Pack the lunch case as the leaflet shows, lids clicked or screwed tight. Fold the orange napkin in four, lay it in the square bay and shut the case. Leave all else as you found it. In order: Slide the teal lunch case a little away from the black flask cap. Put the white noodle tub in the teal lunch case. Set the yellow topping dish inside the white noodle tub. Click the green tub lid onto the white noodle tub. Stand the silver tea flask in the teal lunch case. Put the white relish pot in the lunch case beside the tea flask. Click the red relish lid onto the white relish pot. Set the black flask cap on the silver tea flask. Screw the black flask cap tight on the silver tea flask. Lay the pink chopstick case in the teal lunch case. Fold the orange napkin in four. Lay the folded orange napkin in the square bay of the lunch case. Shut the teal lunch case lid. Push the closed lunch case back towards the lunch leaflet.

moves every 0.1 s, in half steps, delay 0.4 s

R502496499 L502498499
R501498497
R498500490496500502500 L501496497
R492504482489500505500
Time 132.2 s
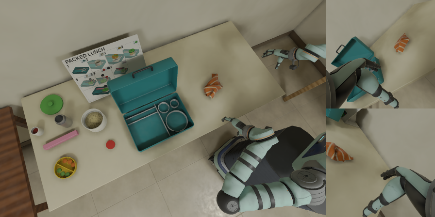C571 R662705391500600500439500579081t513490603i518589604m503590605e752656376 L595711297500600500561500421081t513510603i518411604m503410605e571685216

R487506473483498507500e494504502
R482506462476498510500e492498501
R477506449469500513500e490500502
R473504440461502516500e488506503
R467500431455502517500e489512505
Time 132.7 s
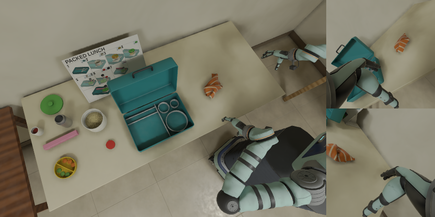C571 R661706389499600496439502579081t513490603i518589604m503590605e752656376 L595711297500600500561500421081t513510603i518411604m503410605e571684216

R463492422448504520500e484512504
R461484417439508521500e484512504
R458474416431514522500e486508504
R455462417424518521500e480512504
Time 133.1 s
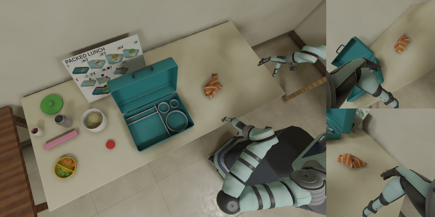C571 R656707378489596473438515577081t513490603i518589604m503590605e750656376 L595711297500600500561500421081t513510603i518411604m503410605e571685216

R451446423418522521500e480512504
R449436435411528520500e480514504
R448428452407534515500e480516504
R445424473402540510500e480516504
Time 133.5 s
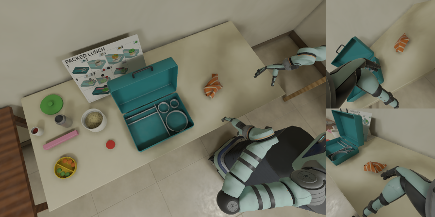C571 R646704359473572436439539569081t513490603i518589604m503590605e747658377 L595711297500600500561500421081t513510603i518411604m503410605e571685216

R446428494399546507500e477518503
R447440518397550502500e477518503
R450454540394554496500e477520503
R456476560394556490500
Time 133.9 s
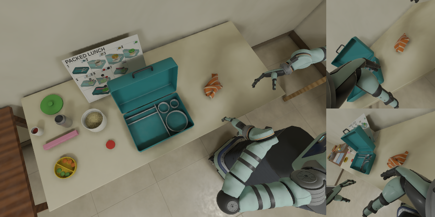C571 R633689344450515414444569545081t513490603i518589604m503590605e742660378 L595711297500600500561500421081t513510603i518411604m503410605e571685216

R464496574394560484500
R473518581396562478500e478516500
R484536582399562475500e483520501
R498550579400560474500e485520500
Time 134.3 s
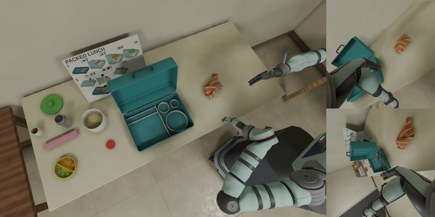C571 R619673351420455460453588494081t513490603i518589604m503590605e737664379 L595711297500600500561500421081t513510603i518411604m503410605e571685216

R512560571402560474500e489518500
R523568555405558470500e489516500
R532570536409554469500e494516500
R539566516413548467500e491514499
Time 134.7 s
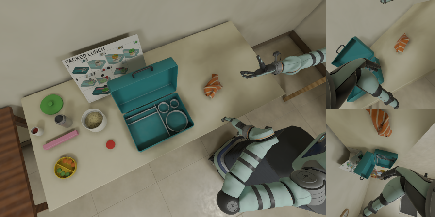C571 R613678369411462527454575453081t513490603i518589604m503590605e734666379 L595711297500600500561500421081t513510603i518411604m503410605e571684216

R542560496417542467500e496514500
R543554478422536468500e493514499
R543544467428530467500e493512499
R541532457433526469500e493512499
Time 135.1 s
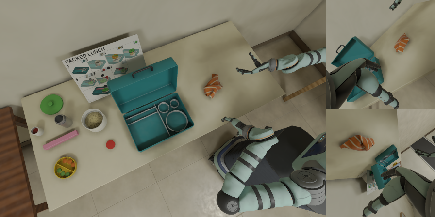C571 R618695383432519571441543432081t513490603i518589604m503590605e732670379 L595711297500600500561500421081t513510603i518411604m503410605e571685216

R537522454440520471500e491512499
R535512453445514473500e491512499
R531504455452512474500e493512499
R529498460458508478500e493510499
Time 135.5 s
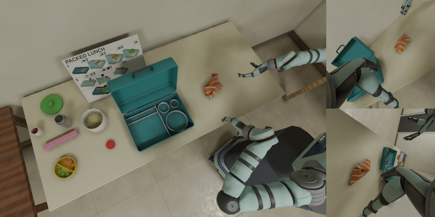C571 R628710379463573557428517432081t513490603i518589604m503590605e732673379 L595711297500600500561500421081t513510603i518411604m503410605e571684216

R525492466464504482500e496508500
R521492472472504486500e496506500
R515492479480502489500e496506500
R511492485486500493500
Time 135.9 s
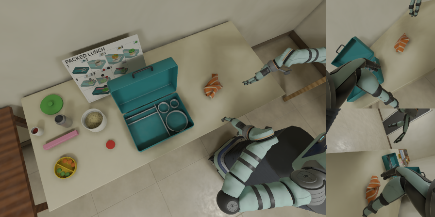C571 R637714366489597521422504438081t513490603i518589604m503590605e731676378 L595711297500600500561500421081t513510603i518411604m503410605e571684216

R505496491
hold
hold
hold
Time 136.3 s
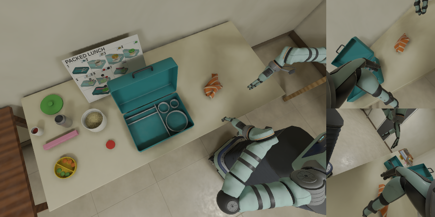C571 R641713360499600502421500439081t513490603i518589604m503590605e731677378 L595711297500600500561500421081t513510603i518411604m503410605e571685216

hold
R504496498
R504494498
hold
R503496497
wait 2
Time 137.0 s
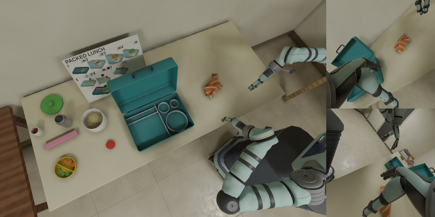C571 R642713360500600500421500439081t513490603i518589604m503590605e731677378 L595711297500600500561500421081t513510603i518411604m503410605e571685216

R502500499 L502500499
R501514502499500498500e494530502 L503514501e509590527
R501534502e492556508 L499538503497500499500e519654546
R500544500e494562511 L494560507494500496500e512626534
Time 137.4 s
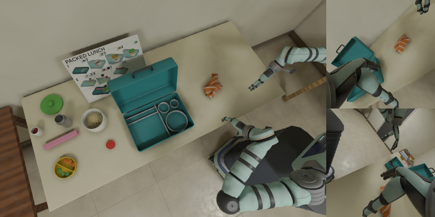C571 R642713359500600500421500439081t513490603i518589604m503590605e731677378 L595711297500600500561500421081t513510603i518411604m503410605e571685216

R500536500e496554512 L495562509494500496500e501576517
R504524498e496542512 L499548503e494546511
R505504496501500502500e499522507 L502522499e494524507
R504492494 L503502497500500500500e500506504
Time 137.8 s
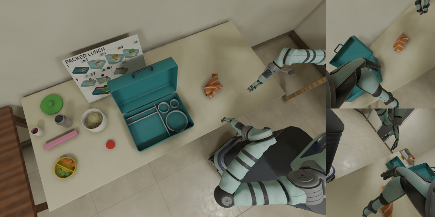C571 R642717359501600500421501439081t513490603i518589604m503590605e730683379 L595716297501600499561499421081t513510603i518411604m503410605e573702221

Le503502503
L504498498
hold
R501500502 L499498503
